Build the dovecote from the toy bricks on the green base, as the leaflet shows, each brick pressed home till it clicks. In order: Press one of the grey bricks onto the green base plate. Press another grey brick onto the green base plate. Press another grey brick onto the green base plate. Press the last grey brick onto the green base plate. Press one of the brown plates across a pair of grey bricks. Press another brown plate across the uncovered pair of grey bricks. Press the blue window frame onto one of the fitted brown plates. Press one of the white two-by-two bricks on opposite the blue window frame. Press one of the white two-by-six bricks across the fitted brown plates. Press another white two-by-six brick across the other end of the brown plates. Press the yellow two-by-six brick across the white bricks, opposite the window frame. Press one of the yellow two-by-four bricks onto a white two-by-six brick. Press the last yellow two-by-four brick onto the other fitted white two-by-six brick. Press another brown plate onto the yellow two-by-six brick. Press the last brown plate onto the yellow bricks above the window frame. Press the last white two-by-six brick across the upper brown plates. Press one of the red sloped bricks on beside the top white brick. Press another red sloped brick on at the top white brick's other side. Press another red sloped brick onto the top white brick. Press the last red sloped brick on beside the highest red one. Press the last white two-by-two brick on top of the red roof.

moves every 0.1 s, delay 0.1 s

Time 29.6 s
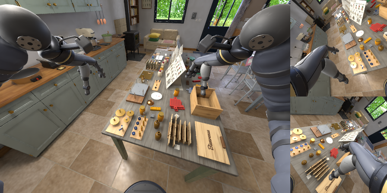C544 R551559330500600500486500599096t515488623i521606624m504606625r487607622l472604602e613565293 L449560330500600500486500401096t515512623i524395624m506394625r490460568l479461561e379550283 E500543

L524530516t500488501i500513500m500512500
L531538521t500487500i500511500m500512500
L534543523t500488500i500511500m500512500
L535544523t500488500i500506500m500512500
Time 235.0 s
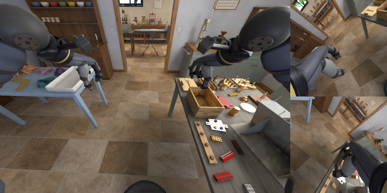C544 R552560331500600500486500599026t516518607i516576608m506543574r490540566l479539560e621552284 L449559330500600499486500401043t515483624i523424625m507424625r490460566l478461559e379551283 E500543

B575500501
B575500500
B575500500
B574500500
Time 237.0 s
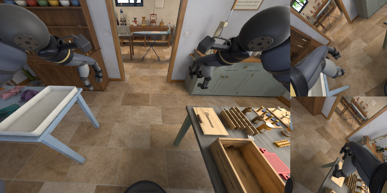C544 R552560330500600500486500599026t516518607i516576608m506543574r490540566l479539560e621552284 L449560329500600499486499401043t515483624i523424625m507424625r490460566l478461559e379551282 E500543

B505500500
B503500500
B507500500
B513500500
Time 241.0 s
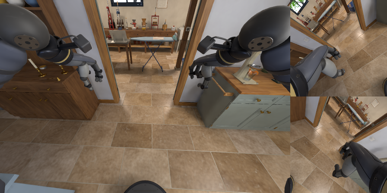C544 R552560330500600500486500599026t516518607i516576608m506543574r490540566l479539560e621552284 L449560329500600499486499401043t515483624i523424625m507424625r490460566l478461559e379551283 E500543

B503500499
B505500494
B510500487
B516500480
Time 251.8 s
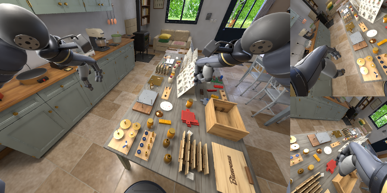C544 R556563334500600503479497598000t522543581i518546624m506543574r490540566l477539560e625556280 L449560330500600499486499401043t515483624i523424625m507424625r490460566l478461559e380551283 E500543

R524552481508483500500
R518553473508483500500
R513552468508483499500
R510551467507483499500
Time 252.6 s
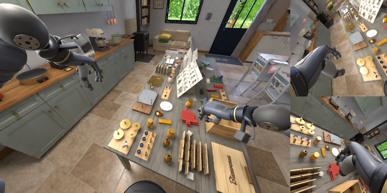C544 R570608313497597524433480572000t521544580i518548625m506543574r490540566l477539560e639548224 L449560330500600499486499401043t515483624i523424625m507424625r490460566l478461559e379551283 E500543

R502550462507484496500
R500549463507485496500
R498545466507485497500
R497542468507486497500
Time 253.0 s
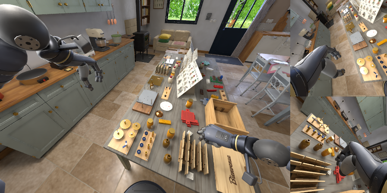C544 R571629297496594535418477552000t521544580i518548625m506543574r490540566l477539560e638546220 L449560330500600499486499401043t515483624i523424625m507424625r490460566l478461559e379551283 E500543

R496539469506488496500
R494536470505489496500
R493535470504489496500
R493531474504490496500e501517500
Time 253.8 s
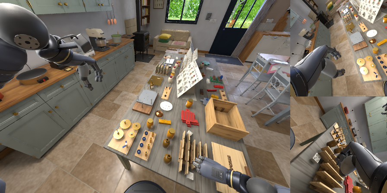C544 R567654278492588546405480523000t521544580i518548625m506543574r490540566l477539560e638558219 L449560330500600500486500401043t515483624i523424625m507424625r490460566l478461559e379552283 E500543

R494521487503495497500
R495522489502496497500
R497515493
hold
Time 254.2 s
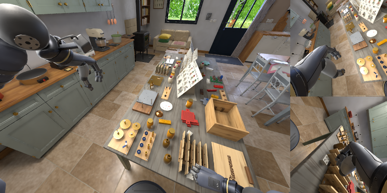C544 R564664272493587549403483515000t521544580i518548625m506543574r490540566l477539560e639562236 L449560330500600499486499401043t515483624i523424625m507424625r490460566l478461559e379552283 E500543

hold
hold
hold
R500508500
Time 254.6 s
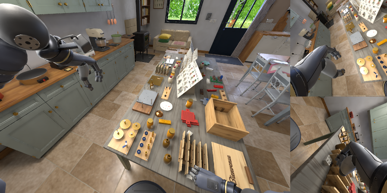C544 R564664272493587549402484515000t521544580i518548625m506543574r490540566l477539560e639562236 L449559330500600500486500401043t515483624i523424625m507424625r490460566l478461559e379552283 E500543

R500515501
R500517501e497513516
R501515500e498511510
R501510499e499507505
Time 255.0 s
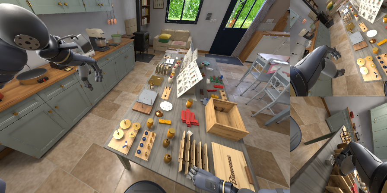C544 R564670272493587549402483515000t521544580i518548625m506543574r490540566l477539560e638567243 L449560330500600499486499401043t515483624i523424625m507424625r490460566l478461559e379552283 E500543

R500504499e500503500
R504502497500500500500
R508502494
R511501492
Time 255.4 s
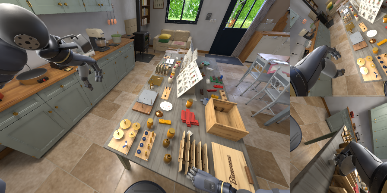C544 R565671271492586550403483515000t521544580i517550625m506543574r490540566l477539560e639567242 L449560330500600499486500401043t515483624i523424625m507424625r490460566l478461559e380552283 E500543

R512501491i500497499
R512501491i500497499
R511501491i500497499
R511501491
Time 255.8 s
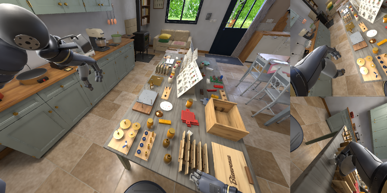C544 R569671268492586550403483515000t521544580i517549625m506543574r490540566l477539560e639565239 L449560330500600499486499401043t515483624i523424625m507424625r490460566l478461559e379552283 E500543

R512501492
R511501492i500498499
R510501492
R507501494i500498499
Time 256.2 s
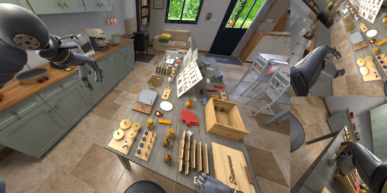C544 R573671265492586550403483515000t521544580i517548625m506543574r490540566l477539560e639563236 L449560330500600499486499401043t515483624i523424625m507424625r490460566l478461559e380552283 E500543

Ri500499500
R501498500i500499500
R501493500
R500486500i500499500e501488487
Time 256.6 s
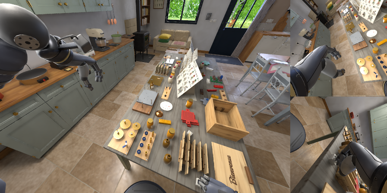C544 R575671263492587549403483515000t521544580i517548625m506543574r490540566l477539560e639561233 L449560330500600499486499401043t515483624i523424625m507424625r490460566l478461559e379552283 E500543

R500482500
R500487500
Ri500501500
hold
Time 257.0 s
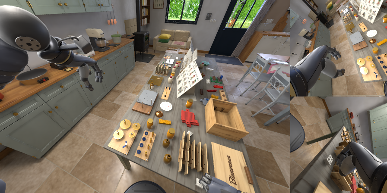C544 R575666264493587549402483515000t521544580i517547624m506543574r490540566l477539560e640558228 L449560330500600500486500401043t515483624i523424625m507424625r490460566l478461559e379552283 E500543

hold
Ri500499500
R500498499i500498500
R500485499i500499500
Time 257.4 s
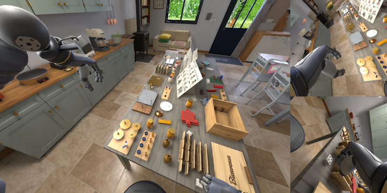C544 R575666264492587549403483515000t521544580i517548624m506543574r490540566l477539560e639557228 L449560330500600499486499401043t515483624i523424625m507424625r490460566l478461559e379552283 E500543

R500472500i500501500e496477478
R500468500
R499472499
R500483500
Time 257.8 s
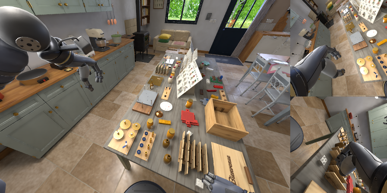C544 R575657264493587549403483515000t521544580i518546624m506543574r490540566l477539560e638549220 L449560330500600499486500401043t515483624i523424625m507424625r490460566l478461559e379552283 E500543

Ri500502501
hold
hold
hold
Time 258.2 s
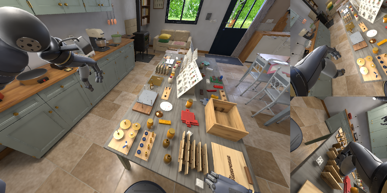C544 R575652264493587549402483515000t521544580i518547624m506543574r490540566l477539560e637545218 L449560330500600499486499401043t515483624i523424625m507424625r490460566l478461559e379552283 E500543

Rt500500508i499509503m500500504
Rt498492529i500523504m499502520
Rt496467542i502542503m499523542l501500500
Rt495449533i504548498m500555544
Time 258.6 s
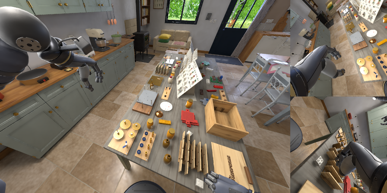C544 R575652264493587549402483515000t520541600i517561628m505543588r490540566l477539560e638545218 L449560330500600499486500401043t515483624i523424625m507424625r490460566l478461559e379552283 E500543

Rt497455515i505534497m501554528l501500500
Rt498473501i505520496m501537509
Rt499489498m501517500
hold
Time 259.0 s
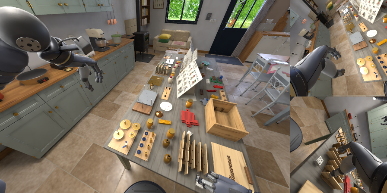C544 R575652264493587549402483515095t515491624i523603625m506600626r490540566l478539560e637545218 L449560330500600499486499401043t515483624i523424625m507424625r490460566l478461559e379552283 E500543

hold
R499505501496504499500t500503501i500497500m500496500 L514513504
R498510501492507498500t500511501i500489500m500488500 L526526508
R498510502492507498500m500488500 L528528509
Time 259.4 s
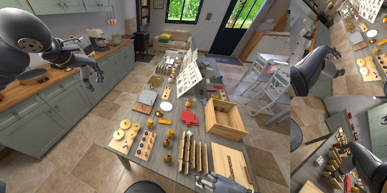C543 R575654264495589546403485519096t515490624i524600626m506603625r490540566l478539560e638548218 L453564331500600499486499401043t515483624i523424625m507424625r490460566l478461559e382554287 E500543

R499508502494507498500t500512500i500493499m500488500 L523522508
R499507501494506498500t500511500i500492499m500488500e499510491 L520519506
R500507500494506497500t500512500i500489500m500488500e496514481 L519519504
R498505500495505498500t500513500i500489500m500488500e497512483 L518518505
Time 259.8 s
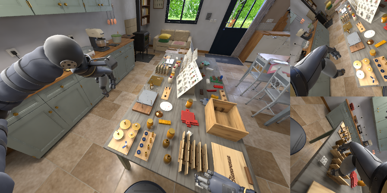C544 R575658264502593537405491529066t515505624i524588625m506586625r490540566l478539560e637552212 L462574334500600499486499401043t515483624i523424625m507424625r490460566l478461559e387558292 E500543

R498501501497503500500t500510500i500495500m500495500 L516516505
R499502501497503500500t500503500i500495500m500495500 L515514505
R497506501496504499500t500502500i500496500 L514514505
R496508500496504498500t500504499m500496499l501500499 L514515505
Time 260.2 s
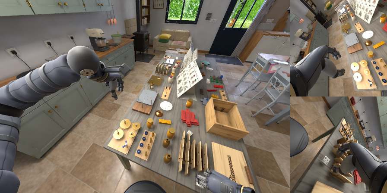C544 R574658264504594533406492534048t515516624i524579625m506578625r490540566l478539560e636553211 L468579336500600499486499401043t515483624i523424625m507424625r490460566l478461559e391560296 E500543

R497508500495504497500t500501500m500499500l501500500 L514515506500501500500
R500506501496504498500t500505500i500497500m500497500 L516516505
R499508499497504498500t500500501i500499500m500501500e503504524 L526526507e520510513
R500512499498503498500m500501500 L538538510e530516517
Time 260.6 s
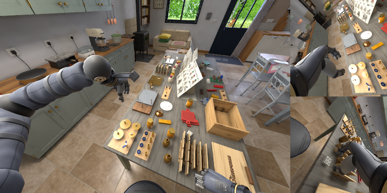C544 R573661264509596526408497540042t515518624i524576626m506575625r490540566l479539560e639553223 L475585338500600499485499401043t515483624i523424625m507424625r490460566l478461559e396563299 E500543

R499510500498502499500t500498500i500501500 L545545514e534522517
R501504502 L546547515e537525515
L545546514e539522513
L544547513
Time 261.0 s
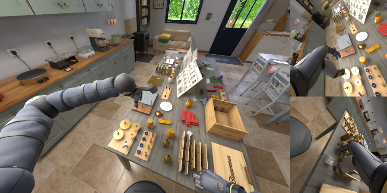C544 R573665264511597524410500543043t515518625i524576626m506576625r490540566l479539560e639557229 L495607344499600499485499401043t515483624i523424625m507424625r490460566l478461559e414574307 E500543

L544546513
L544547513501501499500
L544548514
L543549514e544520499
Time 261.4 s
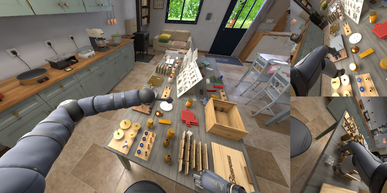C544 R573665264511596524410500543043t515518624i524576625m506576625r490540566l479539560e639556230 L514627350500600499484499401043t515483624i523424625m507424625r490460566l478461559e433584310 E500543

L543549513e546518496
L542548513e548519492
L539548512e548518489
L534548511e546516486
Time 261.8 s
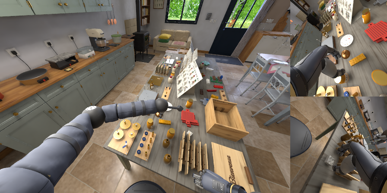C544 R573665264511596524410500543043t515518624i524576626m506576625r490540566l479539560e639557230 L532648356500600499484499401043t515483625i523424625m507424625r490460566l478461559e454592307 E500543

L523542508
L512533504
L504519502
L500507501
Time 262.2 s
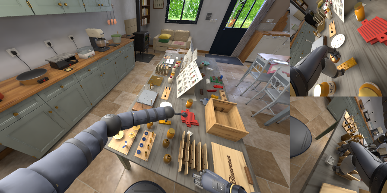C544 R573665264511597524410500543043t515518624i524576626m506576625r490540566l479539560e639557230 L540663359500600499484499401043t515483625i523424625m507424625r490460566l478461559e464596302 E500543

hold
hold
R500511500
R500521500t500505500i500496500m500496500
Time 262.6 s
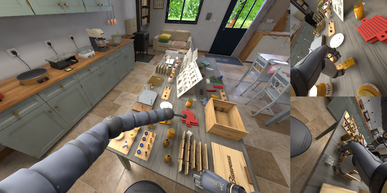C544 R573665264511596524410500543043t515518624i524576626m506576625r490540566l479539560e639557230 L541665359500600500484500401043t515483625i523424625m507424625r490460566l478461559e465597302 E500543

R499524500500501501500t500506500i500495500m500495500
R500520500i500495500m500495500
R500512500t500505500i500495500m500495500
Rt500504500i500495500m500495500
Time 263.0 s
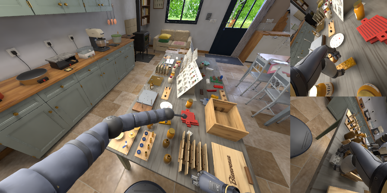C544 R573675264511597524410499544032t515523624i524570626m506571625r490540566l479539560e639565236 L541665359500600500484500401043t515483625i523424625m507424625r490460566l478461559e465597301 E500543

Rt500504500i500495500m500495500
Rt501506498i500497499m500498499
Rt502520494i499492497m500492497r500500498l500500498
R500498500t503532488i498486495m499487494r500500497l500500497
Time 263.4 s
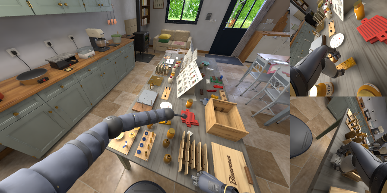C544 R573675264511597524410499544028t515524625i524567626m506568626r490540566l479539560e639565237 L541665359500600500484500401043t515483624i523424625m507424625r490460566l478461559e465597302 E500543

R500490500t504534486i498483494m499484493l501500497
R499480500t504533487i498482495m499483493r500500497l501501497
R499477500r500500497
R499480499l500500498
